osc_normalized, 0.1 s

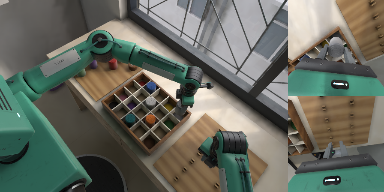R 503 -382 189, 0 0 -100, 1 -100 0, 25. L 649 -142 137, 0 0 -100, -71 -71 0, 52. Base. Camera 191 -337 935, 38 38 -85, 73 -68 2

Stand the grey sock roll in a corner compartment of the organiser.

[0.000, 0.000, 0.000, 0.000, 0.000, 0.000, 0.55, 0.000, -0.001, -0.044, 0.001, 0.001, -0.014, 0.23, 0.000, 0.000, 0.000]
